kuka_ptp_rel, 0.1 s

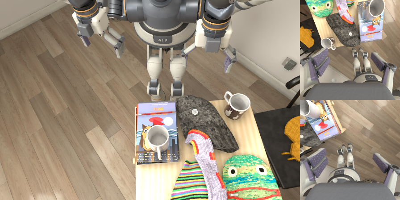R joints 167 34 73 90 -44 -106 70, 345 -165 353, 0 0 -100, -25 -97 0, 120. L joints 164 32 70 85 -50 -102 49, 392 169 345, 7 0 -100, -2 -100 0, 112. Torso joints 391. Camera 774 94 829, -45 -15 -88, -13 99 -10

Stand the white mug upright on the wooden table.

R: PTP_REL {A1 -0.55, A2 1.81, A3 -1.63, A4 0.95, A5 -1.44, A6 1.08, A7 2.02}
L: PTP_REL {A1 -1.52, A2 -1.61, A3 -0.29, A4 0.41, A5 -1.77, A6 3.40, A7 0.65}
